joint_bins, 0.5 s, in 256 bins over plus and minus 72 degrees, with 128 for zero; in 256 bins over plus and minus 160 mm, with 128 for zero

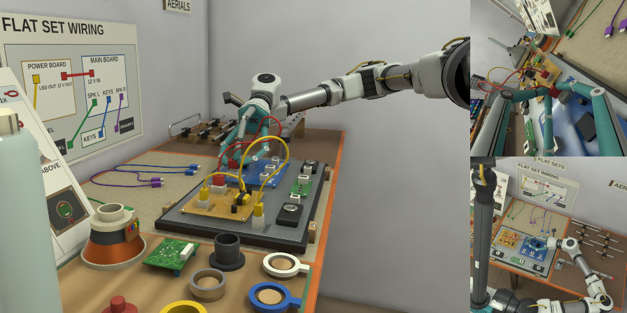R joints 93 65 -89 107 -32 49 -88, 565 -39 811, -4 92 -39, 7 -39 -92, 12, tips 0 -6 200, 21 11 201, -8 4 200. Torso joints 116. Base. Camera 315 671 1042, 32 -90 -29, -94 -34 1

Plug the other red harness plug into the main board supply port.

127 128 128 128 128 128 127 0 128 128 128 128 128 128 128 128 128 128 128 128 128
